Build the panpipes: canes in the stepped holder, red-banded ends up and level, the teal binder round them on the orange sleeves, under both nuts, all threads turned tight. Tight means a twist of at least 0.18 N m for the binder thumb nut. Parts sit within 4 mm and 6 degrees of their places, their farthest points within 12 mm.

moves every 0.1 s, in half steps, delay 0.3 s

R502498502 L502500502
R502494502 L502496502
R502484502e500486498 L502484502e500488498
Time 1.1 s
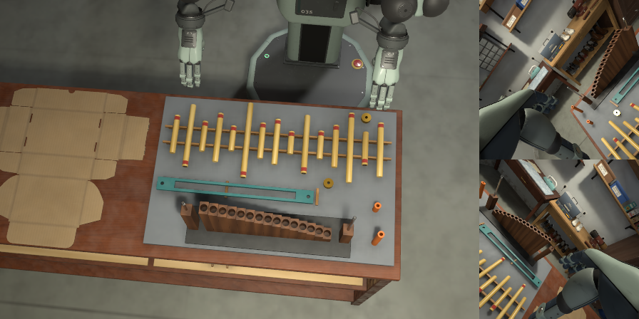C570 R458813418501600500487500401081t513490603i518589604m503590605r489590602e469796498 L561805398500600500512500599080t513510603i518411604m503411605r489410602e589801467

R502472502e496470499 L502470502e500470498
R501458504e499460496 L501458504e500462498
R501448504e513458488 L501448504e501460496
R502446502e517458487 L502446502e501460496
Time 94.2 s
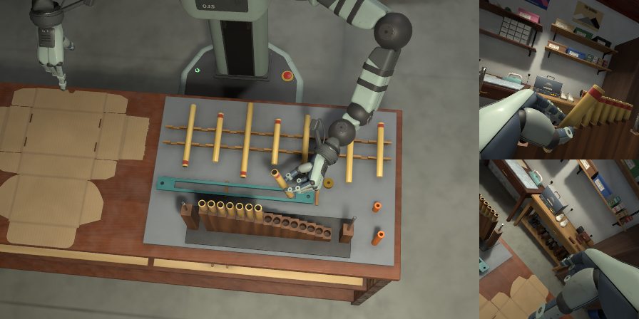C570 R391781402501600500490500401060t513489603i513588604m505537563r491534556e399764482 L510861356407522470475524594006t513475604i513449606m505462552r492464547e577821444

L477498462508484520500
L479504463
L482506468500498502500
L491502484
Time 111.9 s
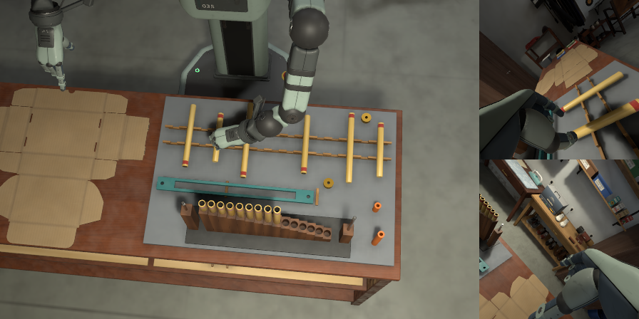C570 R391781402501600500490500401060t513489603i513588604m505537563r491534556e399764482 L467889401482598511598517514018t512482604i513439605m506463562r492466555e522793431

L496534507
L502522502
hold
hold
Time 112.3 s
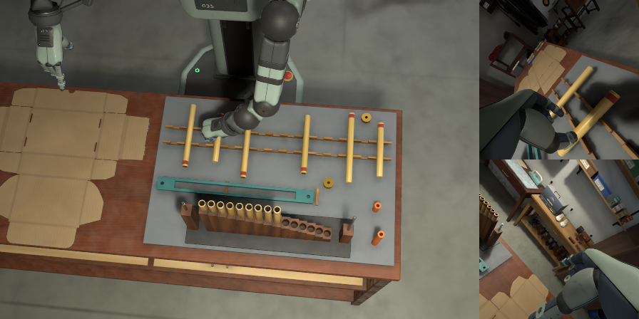C570 R390781402501600500490500401060t513489603i513588604m505537563r491534556e399764482 L462895407500600500599500490018t512482604i513439605m506463562r492466555e507792434

L502498502
hold
hold
L504498499
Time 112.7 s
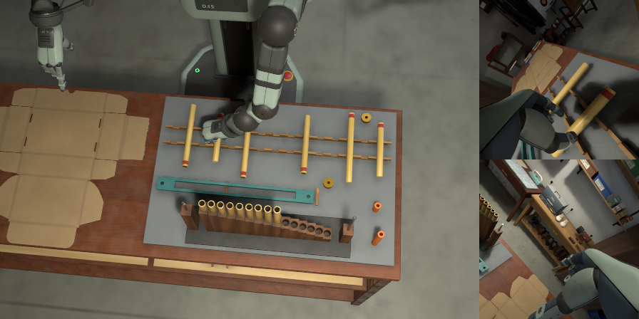C570 R391781402501600500490500401060t513489603i513588604m505537563r491534556e399764482 L463898407500600500599500489018t512482604i513439605m506463562r492466555e507794433

hold
hold
hold
L502514502
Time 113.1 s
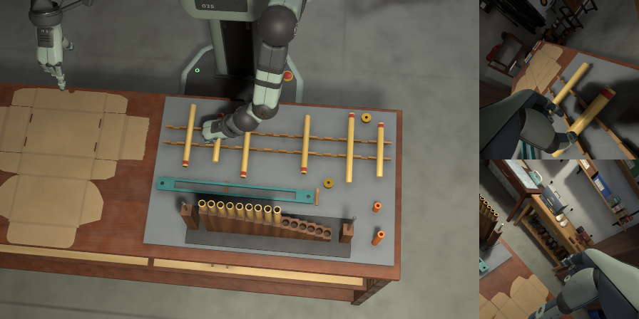C570 R391781402501600500490500401060t513489603i513588604m505537563r491534556e399764482 L463898407500600500599500489018t512482604i513439605m506463562r492466555e507794433

L502528502
L502532500
L502528500t500499500i500502500
L502516502t500495500i500505500
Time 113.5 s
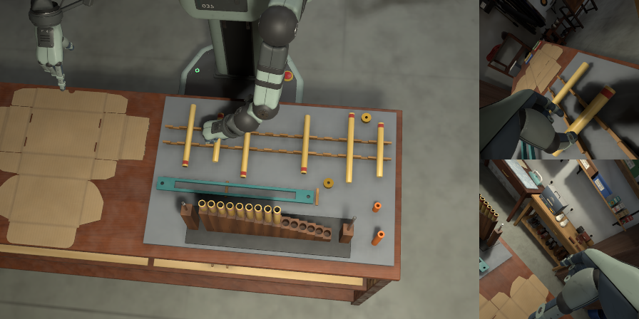C570 R391781402501600500490500401060t513489603i513588604m505537563r491534556e399764482 L463900407500600500599500489018t512482604i513439605m506463562r492466555e507795432

Li500505500
Lt500496500i500505500
Lt500496500i500505500
Li500505500
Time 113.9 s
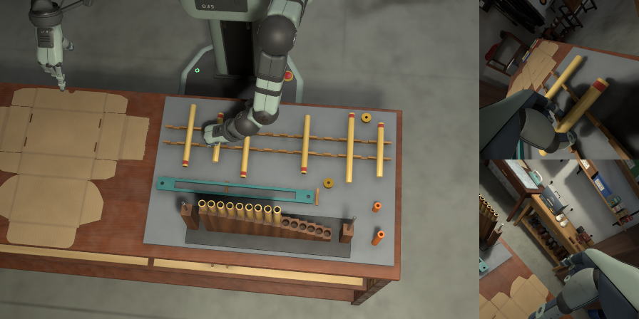C570 R391781402501600500490500401060t513489603i513588604m505537563r491534556e399764482 L463905406500600500599500489016t512481604i513441605m506463562r492466555e506799430

Lt500496500i500506500
L502500502t500496500i500501500
L502500502t500499500i500503499
Lt500495498i501508497m500500499r500500499
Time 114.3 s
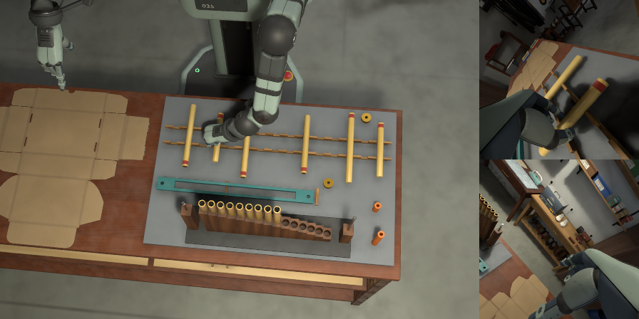C570 R391781402501600500490500401060t513489603i513588604m505537563r491534556e399764482 L463905407500600500599500489008t512475604i513446606m506463562r492466555e506799430

Lt501491497i502512496m500500497r500500497
Li502511497
L502496502m500500497
L502480502m500500497r500500498
L504462499502498500500r500500498
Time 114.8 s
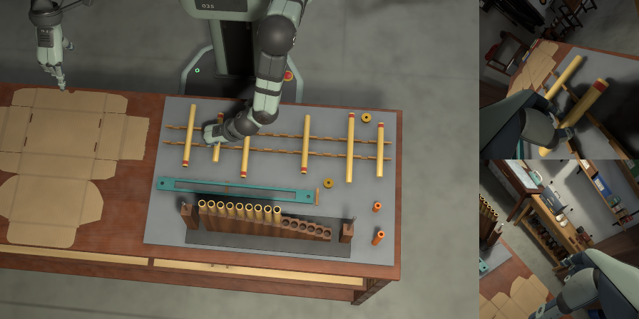C570 R391781402501600500490500401060t513489603i513588604m505537563r491534556e399764482 L463905407500600500599500489006t512474604i513448605m506463561r492466554e506799430

L510456490509488508500m500500497r500500498
L518458481513474517500
L527462469517464526500i501509497m500500498r500500498
L535464460520458531500m500500498
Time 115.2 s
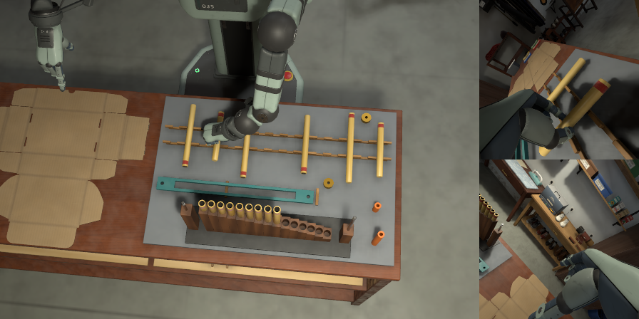C570 R391781402501600500490500401060t513489603i513588604m505537563r491534556e399764482 L463901406500600500600500490006t513474604i513449606m506463557r492466551e507796431

L540466455522454531500
L542464454522454531500m500500498r500499499
L542464454522456533500
L545466452520456533500
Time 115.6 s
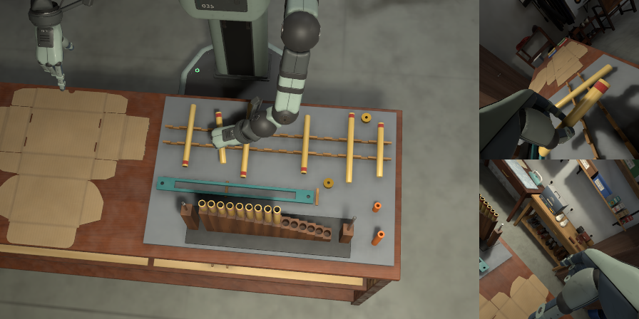C570 R391781402501600500490500401060t513489603i513588604m505537563r491534556e399764482 L467893400481598510597517516006t513474604i513449606m506463555r492466549e522796429

L550466449520456533500r500499499
L552466450519456535500
L552466450519456535500
L552466448519458537500
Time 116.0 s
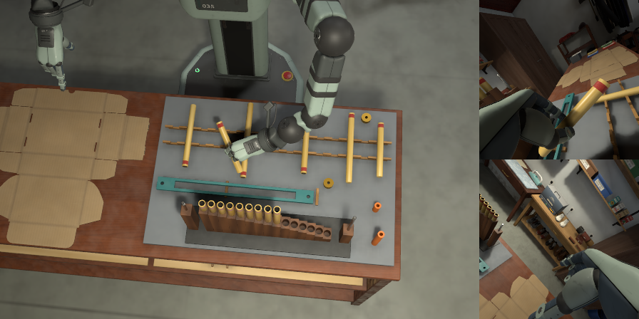C570 R391781402501600500490500401060t513489603i513588604m505537563r491534556e398764482 L476885389454587515579533551006t513474604i513449605m506463553r492465548e541801429

L554468448519458537500
L555468450521458537500
L555468452518460539500
L555468452518460539500
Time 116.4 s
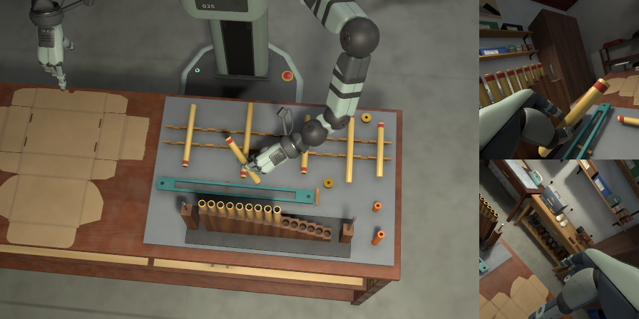C570 R391781402501600500490500401060t513489603i513588604m505537563r491534556e398764482 L487877377428570507547540578006t513474604i513449605m506463553r492465547e556807432

L555470452518460541500
L555470454518462541500
L552474456518462541500
L548474457516462542500
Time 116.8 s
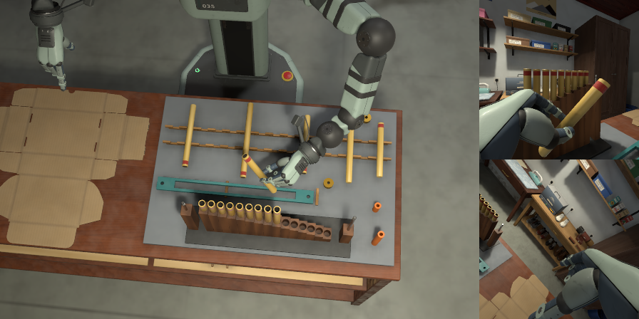C570 R391781402501600500490500401060t513489603i513588604m505537563r491534556e399764482 L498870365412546491508535593006t513474604i513449605m506463553r492465547e566814436

L545478460515464544500
L536482463516468542500
L520490463512476531500
L502498462506486520500
